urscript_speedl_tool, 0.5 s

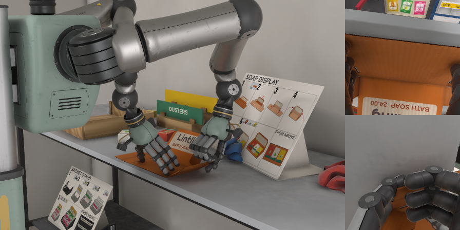R 105 419 1380, -25 95 -20, -74 -32 -58, 0, tips 0 0 145, 23 11 108, 0 11 108, -23 11 108. L -53 432 1466, 37 90 22, -62 6 78, 126, tips 0 77 144, 23 -75 146, 0 -74 147, -23 -74 147. Base. Camera 453, 0 19 98, 100 0 0

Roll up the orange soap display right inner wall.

speedl(in_tool([-0.092, 0.026, -0.084, 0.01, 0.00, 0.00]), a=5) # right
rq_move(255) # right
set_thumb([0.000, 0.000, 0.000]) # right
set_index([0.000, 0.000, 0.000]) # right
set_middle([0.000, 0.000, 0.000]) # right
set_ring([0.000, 0.000, 0.000]) # right
speedl(in_tool([0.000, 0.000, 0.000, 0.00, 0.00, 0.00]), a=5) # left
rq_move(16) # left
set_thumb([0.000, -0.003, 0.001]) # left
set_index([0.000, 0.005, -0.002]) # left
set_middle([0.000, 0.000, 0.000]) # left
set_ring([0.000, 0.000, 0.000]) # left
set_base([0.000, 0.000, 0.000])
